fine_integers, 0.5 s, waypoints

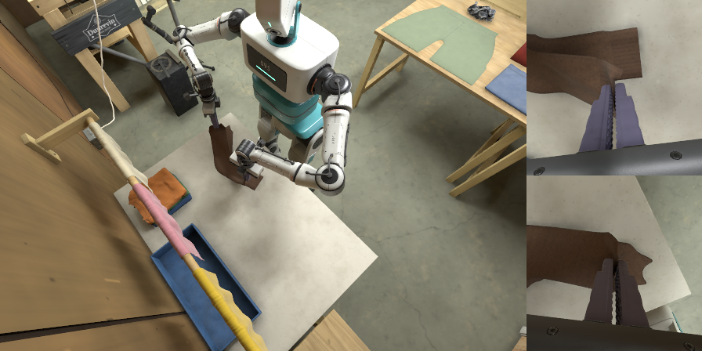R 318 -183 93, 6 8 -100, -64 -76 -10, 5. L 394 130 94, 2 -11 -99, -27 96 -11, 5. Base. Camera 640 562 1152, -26 -33 -91, -74 68 -4
31806,-18338,9330,-28643,10437,-527,495,39364,13014,9414,-4212,31007,-1704,516,0,0,0

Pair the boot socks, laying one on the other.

30078,-18274,7344,-28637,10433,-535,655,37658,12949,7334,-4276,30977,-1696,666,-6,-1,0
